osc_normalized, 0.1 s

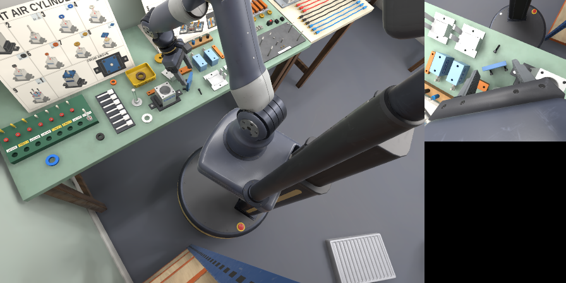R 387 -110 875, -46 -15 -88, -30 95 0, 76. Base. Camera 76 396 1608, 10 -40 -91, -85 -52 13

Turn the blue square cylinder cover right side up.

[0.003, 0.003, -0.022, -0.028, 0.081, 0.008, -0.37, 0.000, 0.000, 0.000]
